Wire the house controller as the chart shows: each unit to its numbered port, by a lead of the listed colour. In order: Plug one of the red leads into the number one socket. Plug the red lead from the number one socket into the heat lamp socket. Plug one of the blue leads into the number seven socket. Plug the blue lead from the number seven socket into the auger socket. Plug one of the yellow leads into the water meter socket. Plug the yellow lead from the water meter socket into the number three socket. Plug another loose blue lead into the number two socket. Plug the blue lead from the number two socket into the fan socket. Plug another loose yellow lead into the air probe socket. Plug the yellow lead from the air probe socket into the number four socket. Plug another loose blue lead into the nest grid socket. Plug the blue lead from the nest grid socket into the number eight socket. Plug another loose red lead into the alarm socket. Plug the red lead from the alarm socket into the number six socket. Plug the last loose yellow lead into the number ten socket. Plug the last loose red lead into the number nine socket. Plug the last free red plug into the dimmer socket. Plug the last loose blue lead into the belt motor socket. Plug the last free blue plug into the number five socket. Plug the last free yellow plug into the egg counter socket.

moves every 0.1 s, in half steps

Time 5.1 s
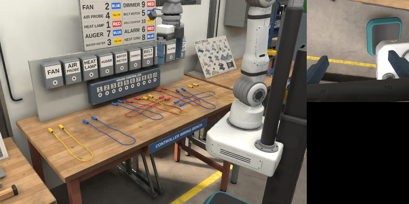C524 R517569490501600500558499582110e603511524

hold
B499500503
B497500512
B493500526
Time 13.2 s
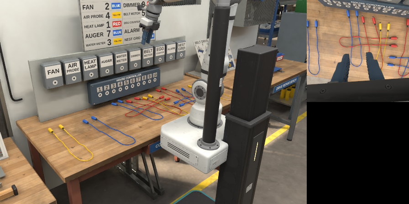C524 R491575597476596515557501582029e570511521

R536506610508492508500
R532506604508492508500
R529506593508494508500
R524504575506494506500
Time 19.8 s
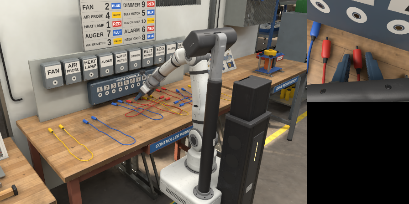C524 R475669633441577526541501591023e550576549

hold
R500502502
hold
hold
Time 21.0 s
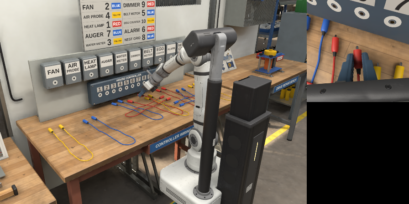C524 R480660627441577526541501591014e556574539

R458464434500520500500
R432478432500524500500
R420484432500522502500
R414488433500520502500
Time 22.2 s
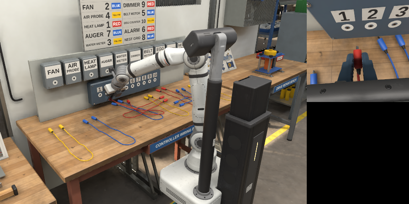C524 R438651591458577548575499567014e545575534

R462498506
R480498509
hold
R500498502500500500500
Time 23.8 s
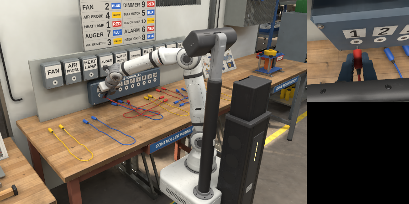C524 R431649594458577548575499566014e540576537

R492500508
R492500508
R490498509
R490498509
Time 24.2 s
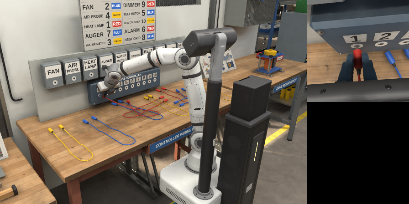C524 R429649596458577548575499566014e538577538

R493498512
R493498512
R491498513
R491498513
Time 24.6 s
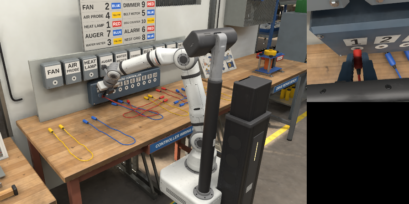C524 R429649597459578548575499566014e536577538

hold
hold
hold
hold
R500498502
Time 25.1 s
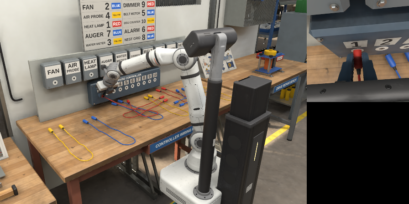C524 R428649597458577548575499566014e536577538

R504498500
R504498498
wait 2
R502498500500500500500
hold
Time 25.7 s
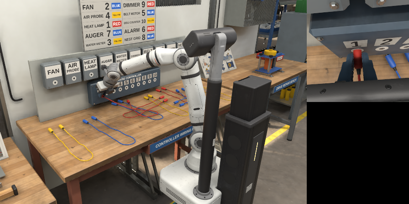C524 R428649597458577548575500566014e536577538

hold
hold
R500500500
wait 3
R500500500500500500516
hold
hold
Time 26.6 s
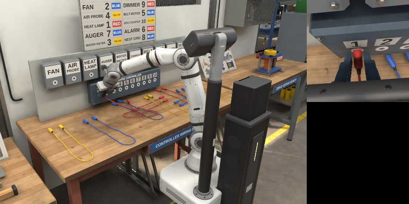C524 R428649597458577548575500566026e536577538

hold
hold
hold
R504494498
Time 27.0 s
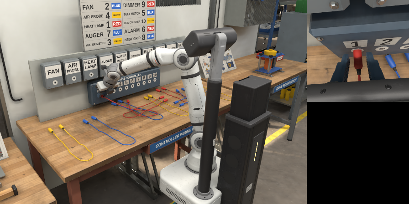C524 R428649597458577548575500566030e536577538

R517480487
R535464480498502498478
R555462485498506498500
R570470498498510498500
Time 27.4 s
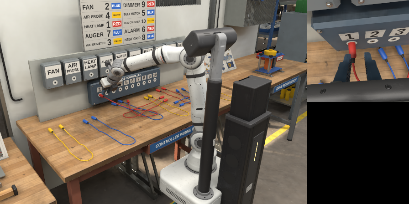C524 R436643595459577549577500564019e543575536

R581484512496520496500
R587494521492530494500
R592504529492534494500
R596506533494532496500
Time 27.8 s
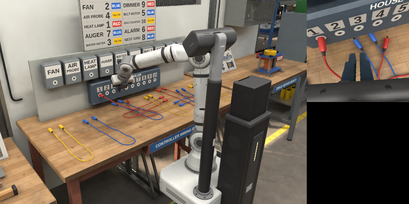C524 R454642599471580552587500548007e553574533

R590508531494528496500
R578508528494524496500
R563506523496518496500
R549504517498514496500
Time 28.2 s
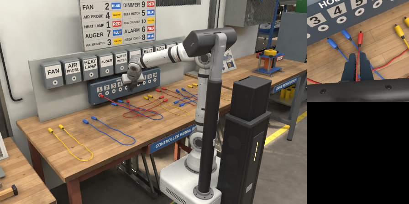C524 R469644604481583553594500535007e559573530

R527500511498508498500
hold
hold
hold
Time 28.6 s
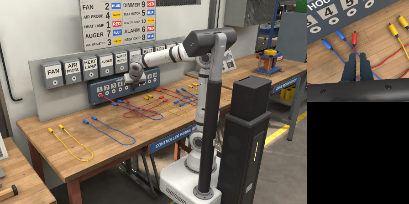C524 R471644605482583552595499533007e560573530

R491518515500508500519
R480538529500514500500
R470558542500520498500
R470564546500520500500
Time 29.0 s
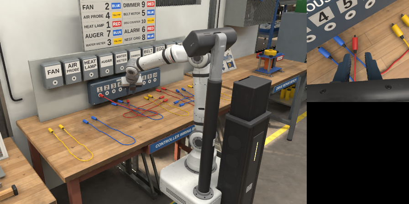C524 R467652611489584554597499523026e552574534

R476564543500514500500
R484558541
R492544531
R495534522
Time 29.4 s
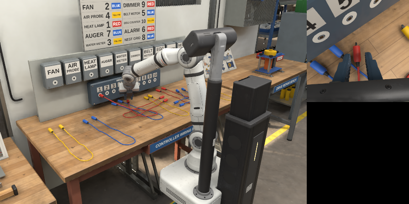C524 R464663619491584554598499518026e542576541

R499518512
R500506504
hold
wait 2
R500502502
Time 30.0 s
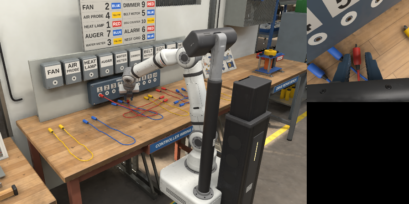C524 R464664619491583554598499519026e541576542

R498506504
R498510506
R498510506
R500510506
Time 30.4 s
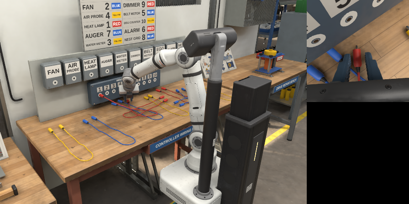C524 R463666621490583554598499519026e540577543

R500510506
R498510508
R498510508
R498508506
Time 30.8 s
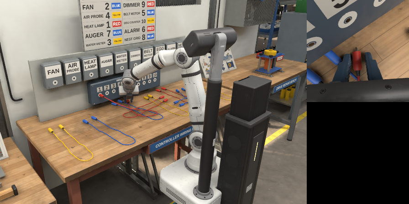C524 R463668622491584554598499519026e538577544

R500504502
hold
R500500500
hold
R500500500502500500474
hold
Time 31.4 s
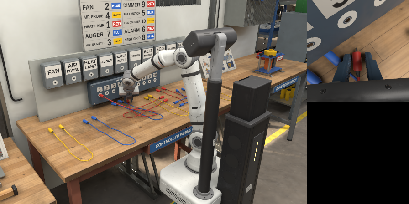C524 R463669622491583555598499519025e538577545

hold
hold
hold
hold
R503480484
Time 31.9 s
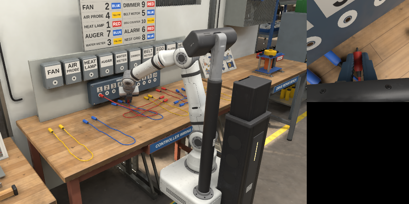C524 R463669622491583555598499519014e538577545

R508456465498500500500
R513432445
R515424439498498500500
R519420439500486500500
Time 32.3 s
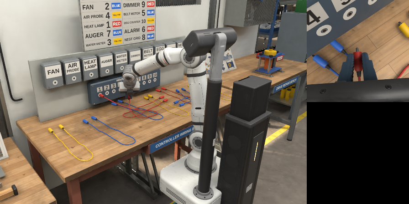C524 R465657613490583554598499519014e546575538

R515418441500472500500
R493420442500464500500
R461422442498464500500
R433430446498470500500
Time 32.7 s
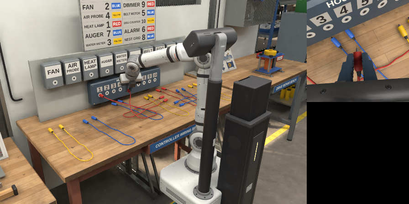C524 R464641601479583551592499540014e558573531

R417436449500474500500
R407444451500478500500
R407444455500480500500
R407446455500478500500
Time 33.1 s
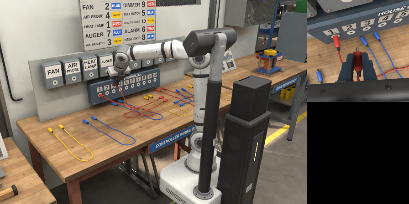C524 R446629591471584547584499554014e551574533

R410448459500478502500
R418454466500480502500
R429462480500486502500
R444474497500492500500
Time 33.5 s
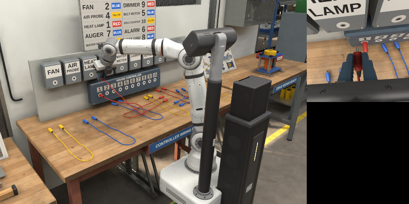C524 R430619585465583542576499565014e540576535

R457486510
R477494513
hold
hold
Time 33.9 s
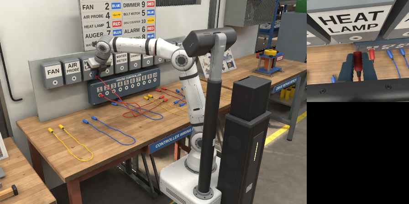C524 R424618586464584542575499566014e534577537

hold
hold
R500500500
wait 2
R498498502500500502500
R494498504502500502500
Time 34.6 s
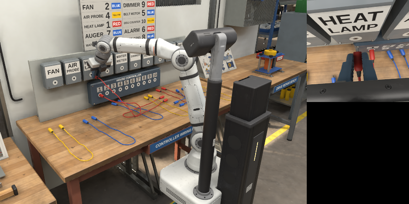C524 R424618586464583542576500566014e534577537

R492496506504498504500
R490496507504498504500
R492496508
R492500508
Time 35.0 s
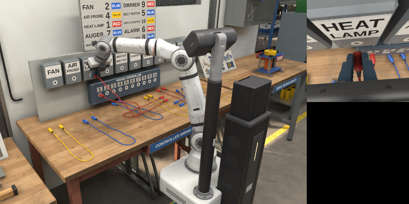C524 R422617588462582544575500566014e533578537

R491500511
R492500508
R492500508
R492498508
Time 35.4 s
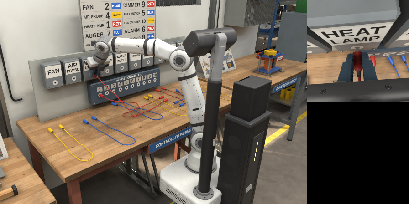C524 R420617589462582543575500566014e532578538

R491500511
R491500513
R491500513
R489500513
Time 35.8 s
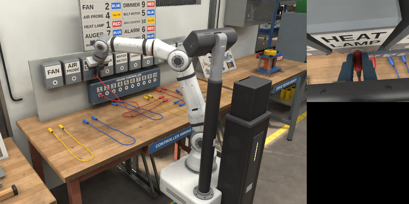C524 R420617590463582543575500566014e530579539

R489500513
hold
hold
R498500502
R500500500
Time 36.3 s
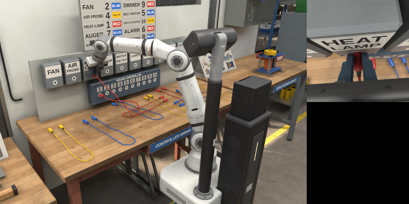C524 R419617591462582543575500566014e529579539

R502500498502500502500
hold
hold
R502500498500500500516
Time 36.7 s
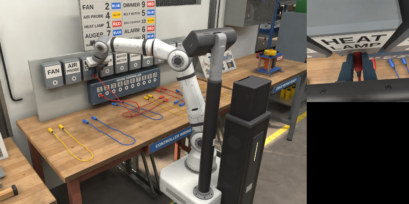C524 R419617591462581544575500566014e530579538

hold
hold
hold
hold
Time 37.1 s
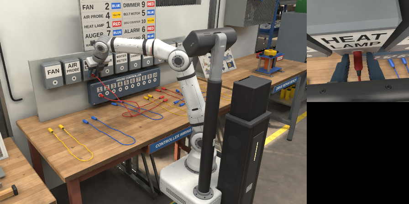C524 R419617591462581544575500566030e530579538

hold
R502496498
R515482489
R533470482498500500500
R563474484500498500500
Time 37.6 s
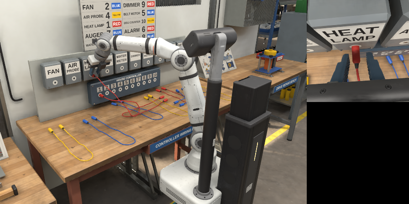C524 R424613588461581543575500566030e533578537

R586492497500494500500
R601514510502490502500
R603530520502488504500
R602542526504488504500
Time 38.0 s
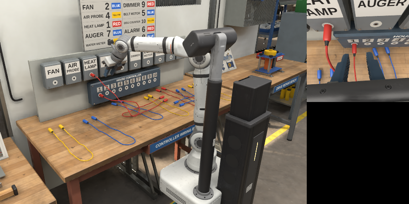C524 R443617591457580542570500571030e552574532

R602544528504488504500
R600546531502488502500
R596550533502488502500
R576564542502490502500
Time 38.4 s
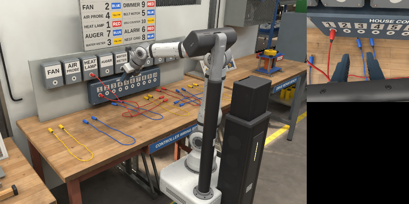C524 R463627597451578539563501577030e568574525

R555578549502492502500
R519590555502496500500
R491590555
R471586550
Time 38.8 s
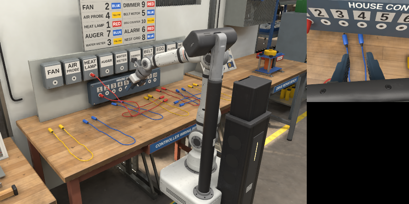C524 R466645608450577539561500579030e565573526

R466574544
R470558534
R477544525
R487524515
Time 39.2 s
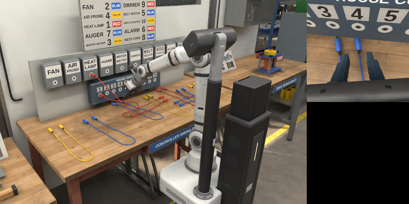C524 R460656614450577539561500579030e555574535

hold
R500500500
hold
hold
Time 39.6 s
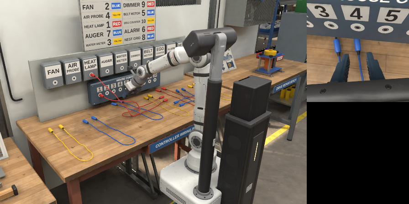C524 R460656614450577539561500579030e554574536

R486516509500502500500
R475534517500506500500
R467546522500506500500
R473540520500506500500
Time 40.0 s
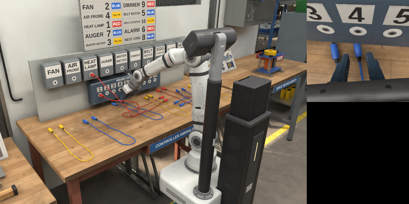C524 R455663618451577540564500577030e548575540

R479532517
R483526515
R487520513
R490516509
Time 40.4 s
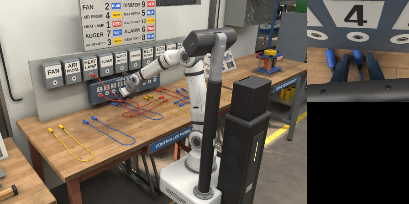C524 R452668621452577541565500576030e543576545

R494508506
R498502502
hold
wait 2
R500500500500500500470
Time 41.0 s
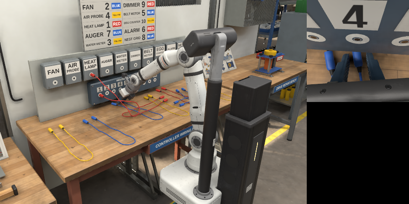C524 R451669621452577541565500576030e542577546

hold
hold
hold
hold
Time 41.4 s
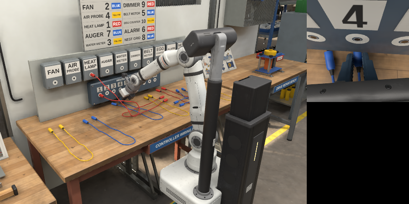C524 R451669621452577541565500576015e542577546

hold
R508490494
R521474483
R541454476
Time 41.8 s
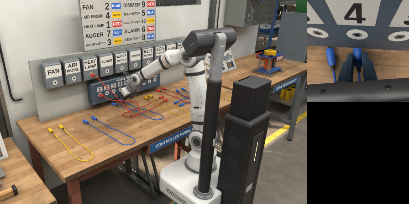C524 R454666619451577541565500576015e544576544

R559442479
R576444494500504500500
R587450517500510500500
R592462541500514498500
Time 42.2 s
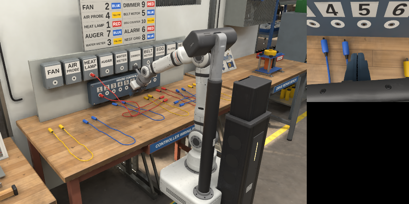C524 R469655619453577543568500574000e556573534

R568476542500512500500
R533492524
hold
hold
